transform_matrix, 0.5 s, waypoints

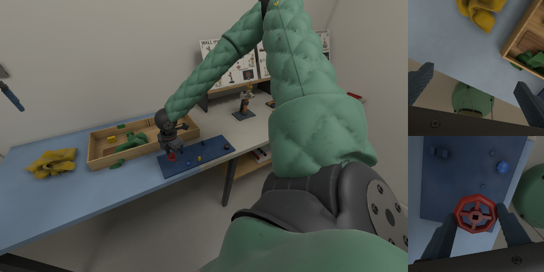R 579 -270 863, 0 0 -100, -98 -21 0, 54. L 857 160 1147, 0 0 -100, 0 -100 0, 110. Head -42 41. Camera 127 -56 1410, 55 -51 -66, -67 -74 1
right matrix: 0.206 -0.979 0.001 0.579 -0.979 -0.206 0.003 -0.270 -0.003 -0.001 -1.000 0.863; gripper: 0.054
left matrix: 1.000 0.000 -0.001 0.857 0.000 -1.000 0.001 0.160 -0.001 -0.001 -1.000 1.147; gripper: 0.110
head: -0.734 0.714

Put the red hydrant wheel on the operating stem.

right matrix: 0.189 -0.982 0.000 0.594 -0.982 -0.189 0.003 -0.446 -0.003 0.000 -1.000 0.926; gripper: 0.044
left matrix: 1.000 0.000 -0.001 0.857 0.000 -1.000 0.003 0.158 -0.001 -0.003 -1.000 1.147
